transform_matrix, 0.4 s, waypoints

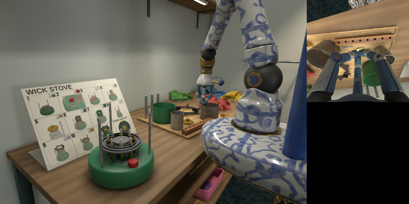R 341 -193 146, 1 0 -100, 67 74 1, 2, tips 0 -7 145, 9 5 146, -8 5 146. Base. Camera -51 717 394, 60 -76 -25, -78 -63 1
matrix: -0.739 0.674 0.007 0.341 0.674 0.739 0.001 -0.193 -0.005 0.006 -1.000 0.146; gripper: 0.002; thumb: 0.000 -0.007 0.145; index: 0.009 0.005 0.146; middle: -0.008 0.005 0.146
base: 0.000 0.000 0.000

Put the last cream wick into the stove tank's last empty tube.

matrix: -0.813 0.582 0.007 0.374 0.582 0.813 -0.001 -0.236 -0.006 0.003 -1.000 0.051; gripper: 0.020; thumb: 0.000 -0.018 0.146; index: 0.016 0.009 0.146; middle: -0.016 0.009 0.147
